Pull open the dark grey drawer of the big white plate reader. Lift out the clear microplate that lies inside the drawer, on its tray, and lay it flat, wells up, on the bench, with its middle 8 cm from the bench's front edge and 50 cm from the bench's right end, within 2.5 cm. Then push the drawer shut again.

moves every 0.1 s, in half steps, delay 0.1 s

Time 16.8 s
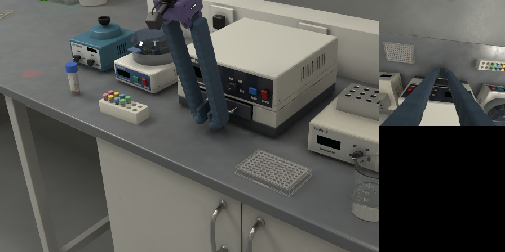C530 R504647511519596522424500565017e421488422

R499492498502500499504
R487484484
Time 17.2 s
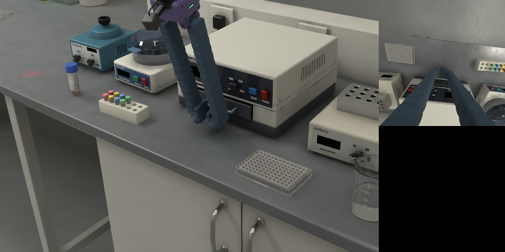C530 R502646510519595523424500565026e420485421

R461442453498500501540
R463428456499500503540
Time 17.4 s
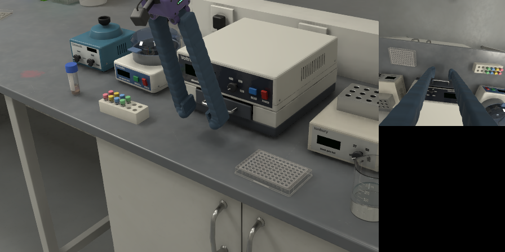C530 R498641505520595523424500565068e418477418

R467422459497500504540
R475432466496500502540
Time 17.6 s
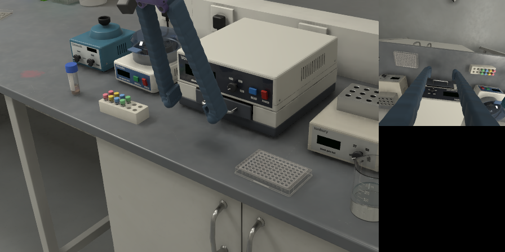C530 R494633501520595524424500565109e415467415

R481448476496500502533
R490472490
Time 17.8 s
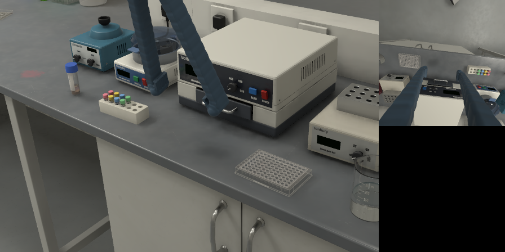C530 R492626497520595523424500565146e412459411

R497490495
hold
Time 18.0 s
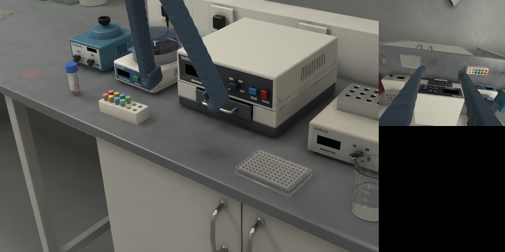C530 R491624496520595523424500565150e410456410

hold
hold
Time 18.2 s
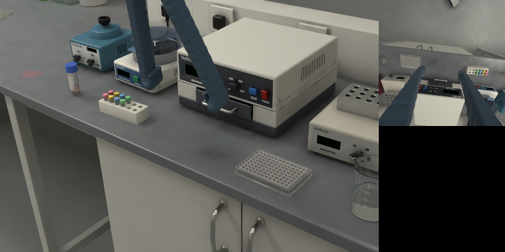C530 R491624496519596522424500565150e411457410

hold
hold
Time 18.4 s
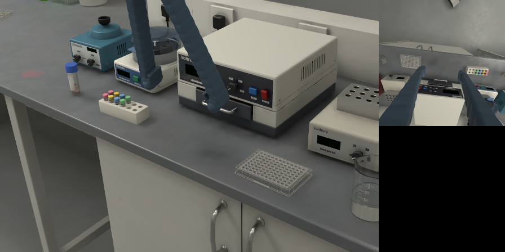C530 R491624496519596522424500565150e411457410

hold
hold
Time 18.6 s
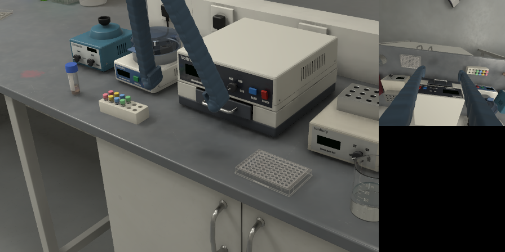C530 R491624496519596522424500565150e411457410

hold
hold
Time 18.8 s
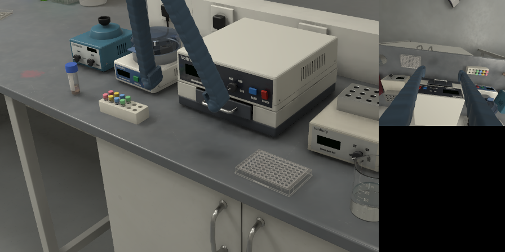C530 R491624496519596522424500565150e411457410

hold
hold
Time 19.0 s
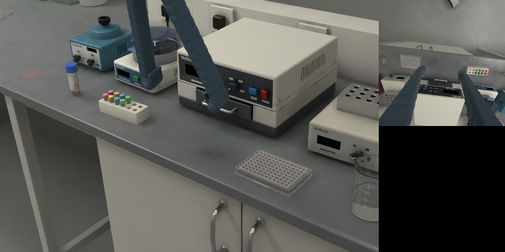C530 R491624496519596522424500565150e411457410

done
